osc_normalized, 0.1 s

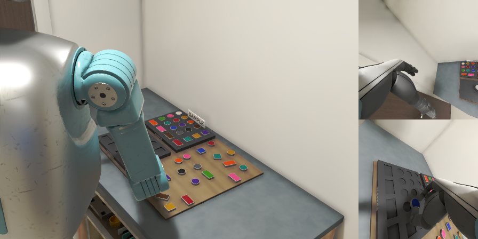R 463 -200 47, 0 -9 -100, 99 -13 1, 10, tips 17 29 107, 18 63 108, 6 45 63. L 473 -8 598, 0 0 -100, -100 0 0, 96, tips 15 12 123, 21 -106 124, 4 -106 125. Base. Camera -668 -440 830, 86 7 -51, 10 -99 3

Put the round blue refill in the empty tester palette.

[0.038, 0.050, -0.016, -0.009, 0.004, 0.101, 1.00, 0.000, 0.000, 0.000, 0.000, 0.000, 0.000, 0.000, 0.000, 0.000, 0.000, 0.000, 0.000, 0.000, 0.000, 0.000, -1.00, 0.000, 0.000, 0.000, 0.000, 0.000, 0.000, 0.000, 0.000, 0.000, 0.000, 0.000, 0.000]
